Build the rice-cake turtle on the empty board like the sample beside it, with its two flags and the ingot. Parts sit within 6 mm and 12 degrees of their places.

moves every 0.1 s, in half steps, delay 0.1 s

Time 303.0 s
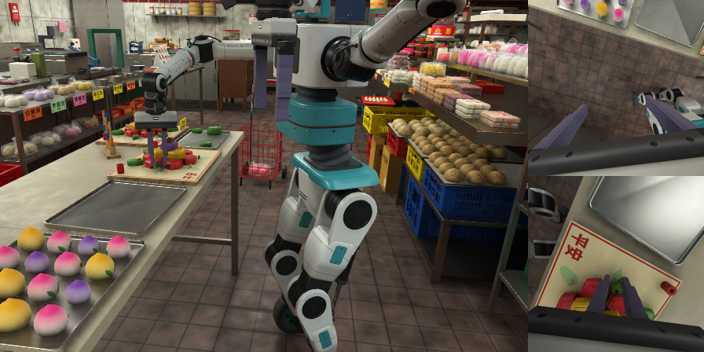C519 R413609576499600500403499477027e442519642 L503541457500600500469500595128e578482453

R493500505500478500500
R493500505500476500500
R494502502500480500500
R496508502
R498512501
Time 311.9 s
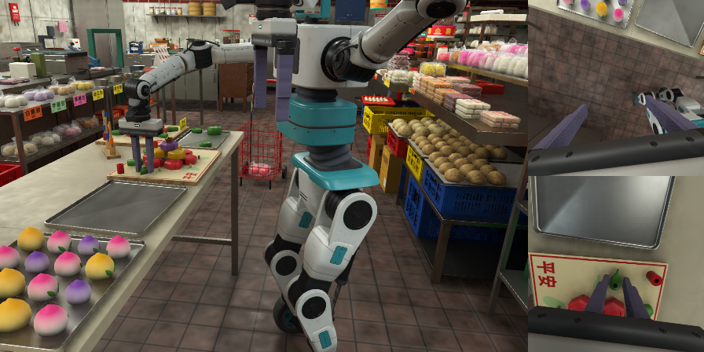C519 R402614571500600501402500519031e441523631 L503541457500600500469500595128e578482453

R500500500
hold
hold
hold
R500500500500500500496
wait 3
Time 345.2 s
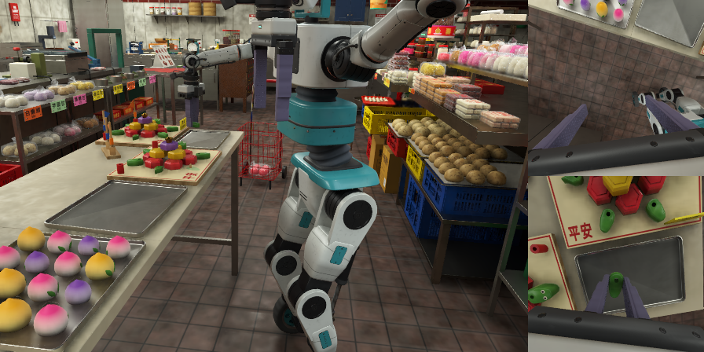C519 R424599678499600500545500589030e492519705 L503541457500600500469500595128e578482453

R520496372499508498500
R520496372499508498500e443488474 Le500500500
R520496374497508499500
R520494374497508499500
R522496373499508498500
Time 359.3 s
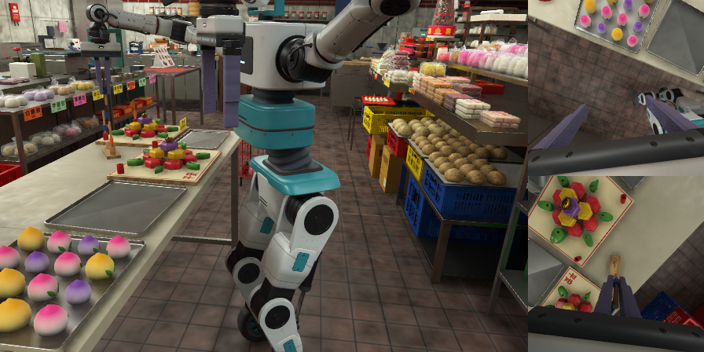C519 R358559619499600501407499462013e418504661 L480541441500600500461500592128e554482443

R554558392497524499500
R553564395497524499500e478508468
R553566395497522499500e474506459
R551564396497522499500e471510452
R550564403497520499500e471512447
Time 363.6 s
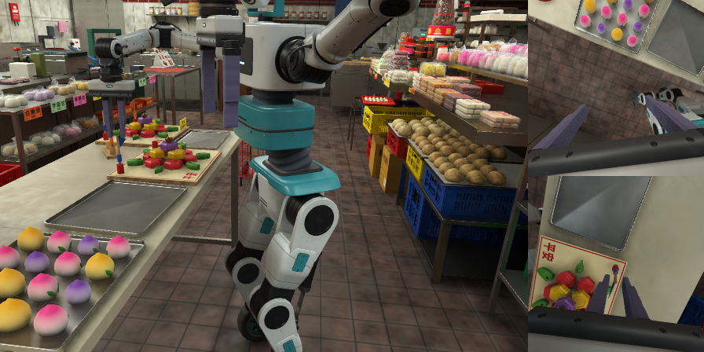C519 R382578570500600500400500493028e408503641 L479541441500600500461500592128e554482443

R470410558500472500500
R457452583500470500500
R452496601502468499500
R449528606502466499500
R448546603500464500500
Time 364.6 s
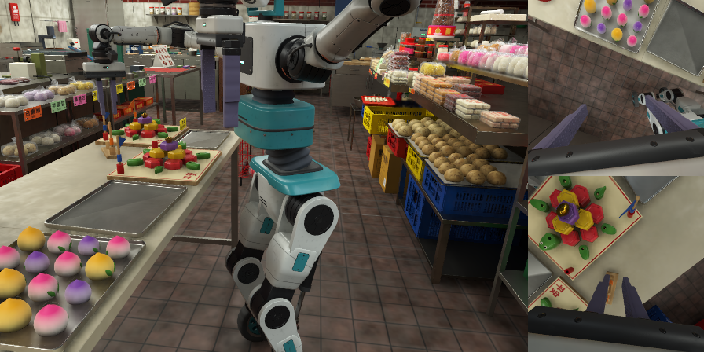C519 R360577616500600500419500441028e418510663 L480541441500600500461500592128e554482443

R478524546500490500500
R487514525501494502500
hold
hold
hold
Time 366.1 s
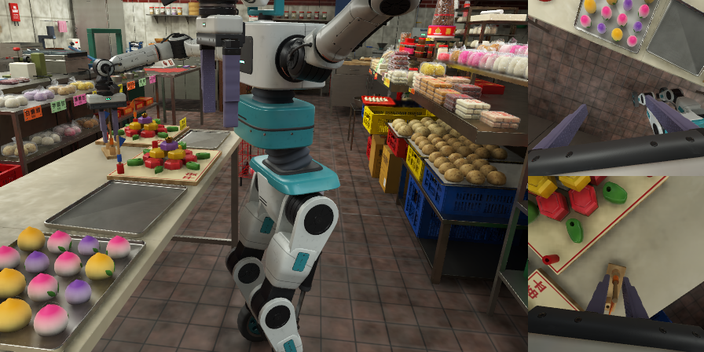C519 R356605625500600500418500442028e418519663 L480541441500600500461500592128e554482443

hold
hold
hold
R500500500500500500495
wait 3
R500500500500500500495
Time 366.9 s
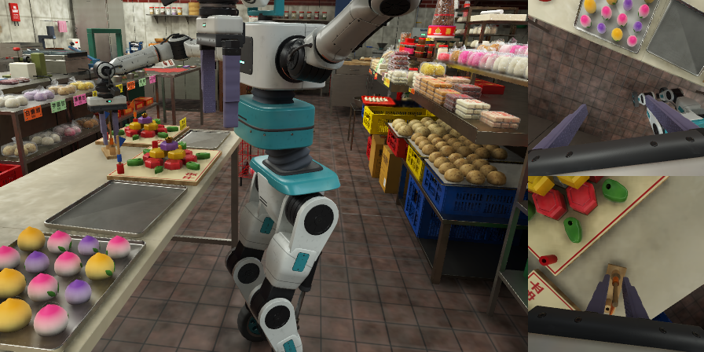C519 R356605624500600500418500442023e418519663 L480541441500600500461500592128e554482443

hold
R500500500500500500495
hold
R500500500500500500496
hold
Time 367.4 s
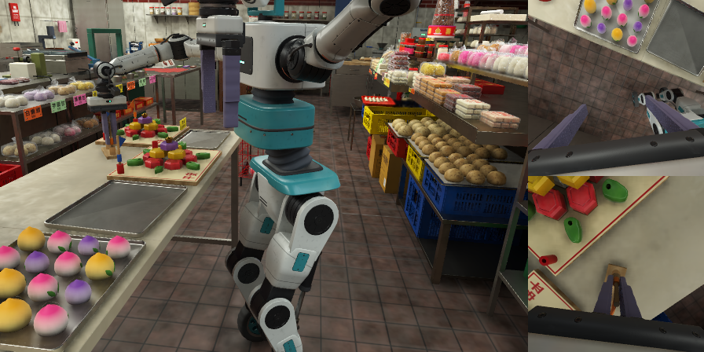C519 R356605625500600500418500442013e418519663 L480541441500600500461500592128e554482443

R500496500500500500496
R500472500500500500505
R500448500500504500500
R506442504502524499500
R514450507501546497500
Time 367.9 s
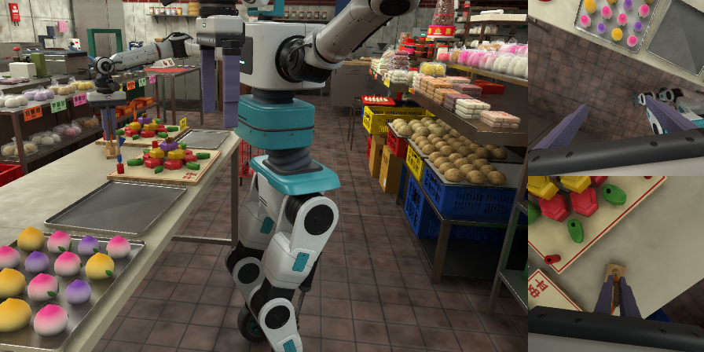C519 R356598625499600500416499445013e419516665 L480541441500600500461500592128e554482443

R519466509500560500500
R524480511500566500500
R525488513500570500500
R525490513499572498500
R525492513499572498500
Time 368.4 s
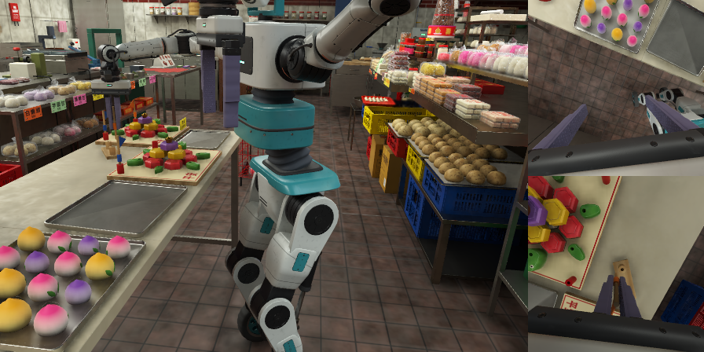C519 R362591628500600500400500501013e424515670 L480541441500600500461500592128e554482443

R524494511500572500500e521492519
R524496511500572500500
R523496512500570500500
R523498512500570500500
R522498510499572498500
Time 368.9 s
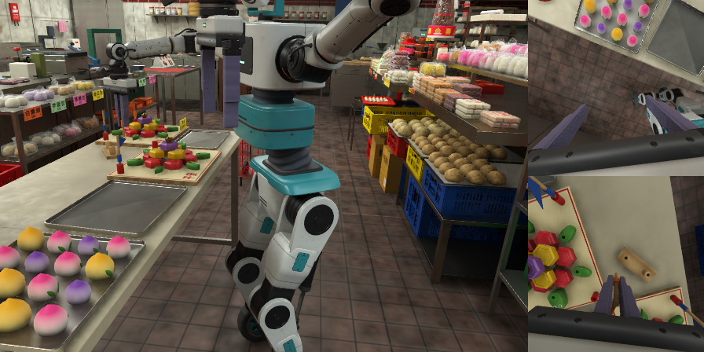C519 R368589631500600500423500563013e429515676 L480541441500600500461500592128e554482443

R522498510499572498500
R522498510502570499500
R522498510502572499500
R522498510500572500500
R523498512500572500500
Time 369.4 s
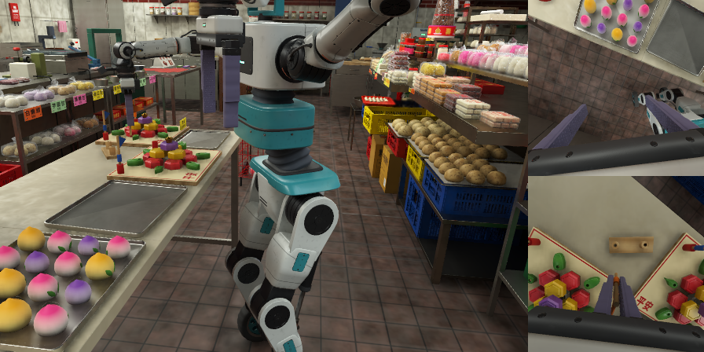C519 R374589634500600500479500598013e434516679 L480541441500600500461500592128e554482443

R523498512500572500500
R522500510500570500500
R522500510500570500500
R523500512500572500500
R523500512499572498500
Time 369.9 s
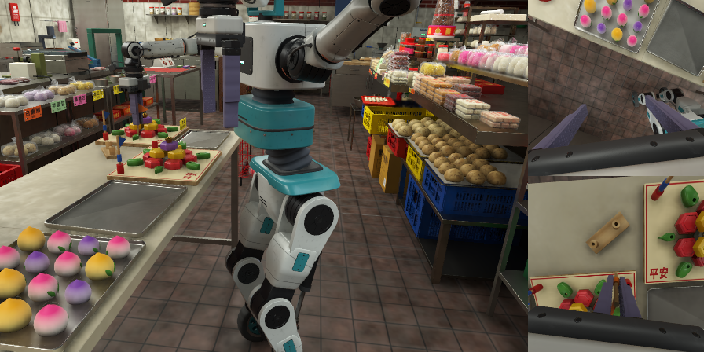C519 R380588637500600500545500589013e440517683 L480541441500600500461500592128e554482443

R523500512499572498500
R524502511502572499500
R527504512502570499500
R528504514500570500500
R528512514500572500500
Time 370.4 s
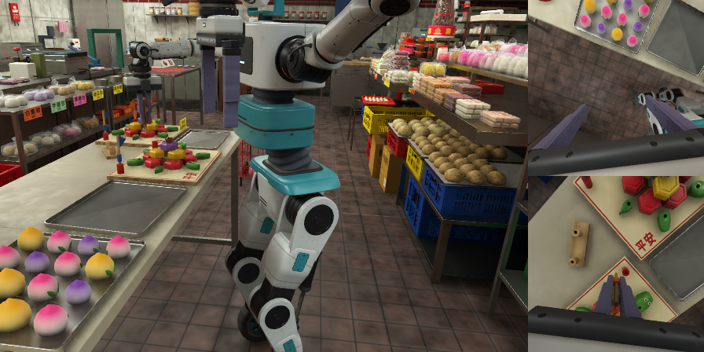C519 R387589640500600500591500542013e447519687 L480541441500600500461500592128e554482443

R525520513500568500500
R517528508499548498500
R508532503499526498500
R500522500500512500500
hold
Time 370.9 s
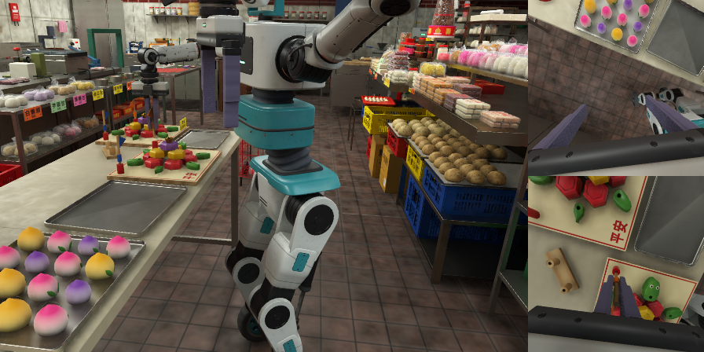C519 R392595643501600500600499499013e450519688 L480541441500600500461500592128e554482443

R500500500
hold
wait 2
R500502500
R501506502
R501512502
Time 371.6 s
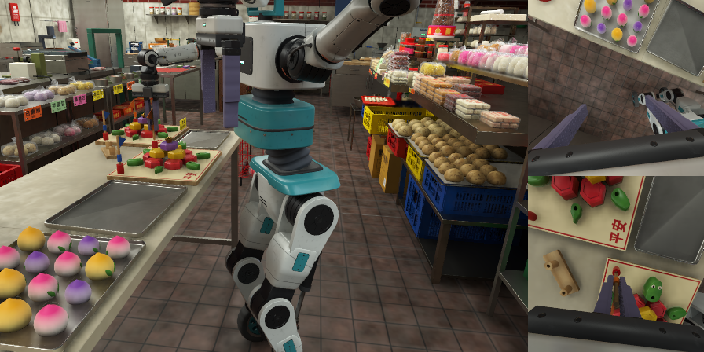C519 R391596643500600500600500498013e450519689 L480541441500600500461500592128e554482443

R501516502
R500524500
R500528500
R500528500
R500522500
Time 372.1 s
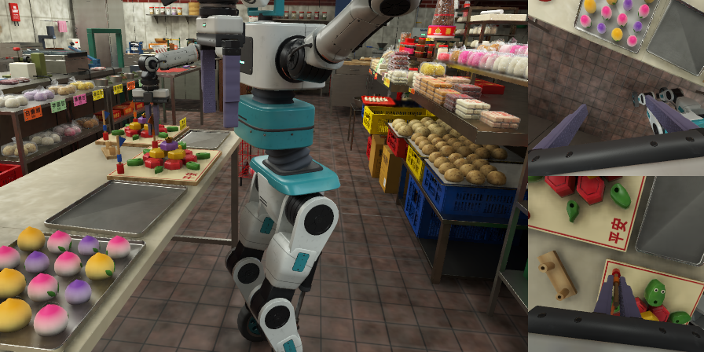C519 R391602643500600500600500498013e449519688 L480541441500600500461500592128e554482443

R500514500
R500504500
hold
hold
hold
R500500500500500500515
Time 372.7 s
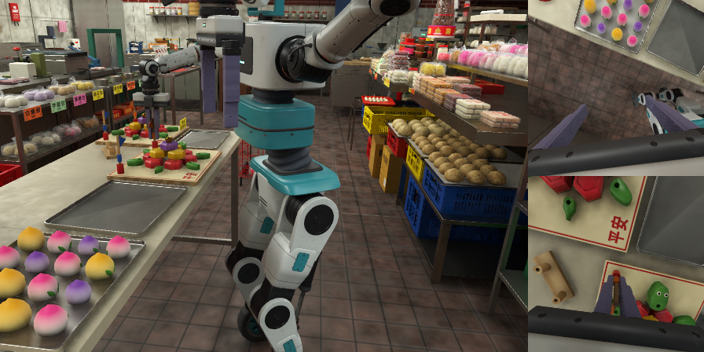C519 R391604643500600500600500498013e449519688 L480541441500600500461500592128e554482443

hold
hold
hold
hold
hold
R500470500500500500540
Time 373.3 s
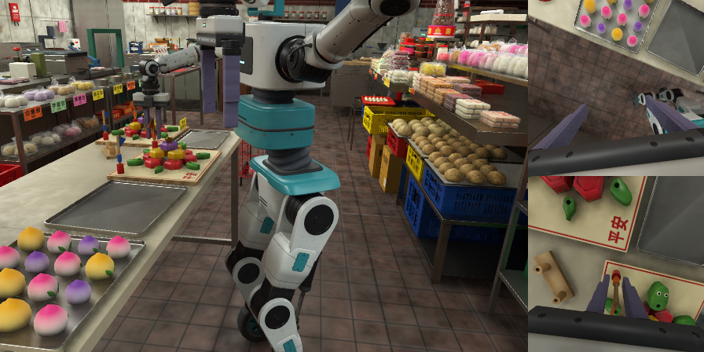C519 R391604643500600500600500498028e449519688 L480541441500600500461500592128e554482443

R500436500500500500540
R500406500500500500540
R506390498500500500522
R535392490
R566404481
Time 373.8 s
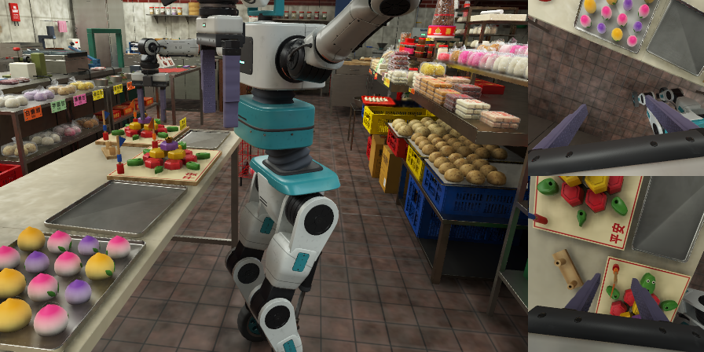C519 R394580642499600500600501498071e453519690 L479541441500600500461500592128e554482443

R578424478
R569444479
R542470486
hold
R502500499
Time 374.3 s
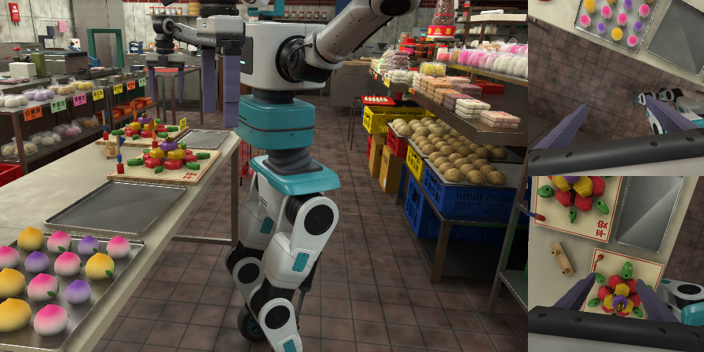C519 R408567638499600500600501498090e458519691 L480541441500600500461500592128e554482443

hold
hold
hold
hold
hold
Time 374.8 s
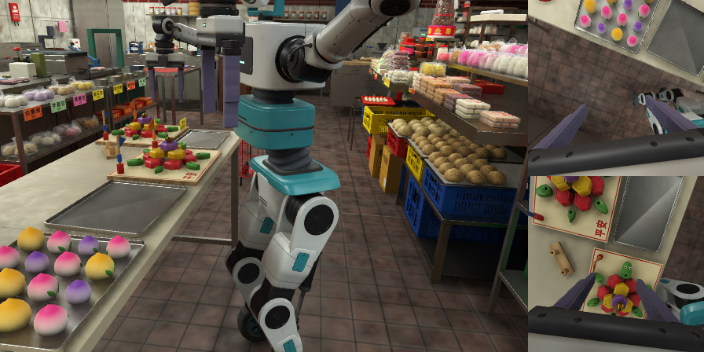C519 R408567638500600500600500498090e458519691 L480541441500600500461500592128e554482443

hold
hold
hold
hold
hold
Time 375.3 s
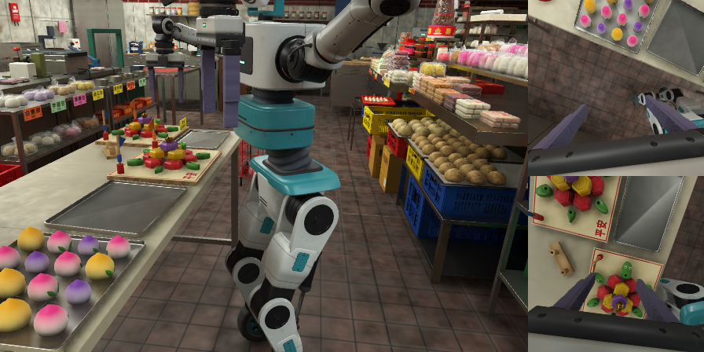C519 R408567638500600500600500498090e457519691 L480541441500600500461500592128e554482443

done
